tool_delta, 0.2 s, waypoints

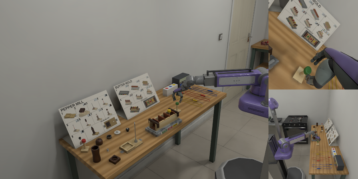R 318 894 1757, 0 100 0, -69 0 72, 42, tips 15 19 122, 23 76 123, 6 76 123, -8 31 78, -18 32 71. Base. Camera 1865, -2 40 91, 100 5 0

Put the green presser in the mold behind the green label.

R501500525500500500501t500500500i500500500m500500500r500500500l500500500 B500500500
